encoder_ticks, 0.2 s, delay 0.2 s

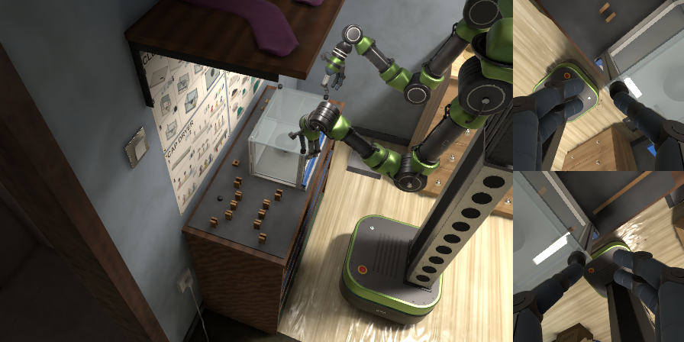R joints 5 9 115 36 -102 130, 516 -196 1071, 0 0 -100, -50 -87 0, 30, tips 0 -24 146, 12 23 147, -12 23 147. L joints 2 5 118 29 -93 142, 511 186 1063, 0 -1 -100, 71 -70 1, 30, tips 0 24 146, 12 -23 147, -12 -23 146. Torso joints 759. Base. Camera 327 1165 2105, 24 -60 -76, -93 -36 0
2107,2149,3355,2463,890,3523,30,0,-24,146,12,23,147,-12,23,147,2076,2107,3390,2372,991,3667,30,0,24,146,12,-23,147,-12,-23,146,759,0,0,2048

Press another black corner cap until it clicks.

2105,2152,3350,2462,891,3523,30,0,-25,146,12,23,147,-12,23,147,2078,2101,3371,2372,1009,3655,30,0,25,146,12,-24,146,-12,-23,146,759,0,0,2048
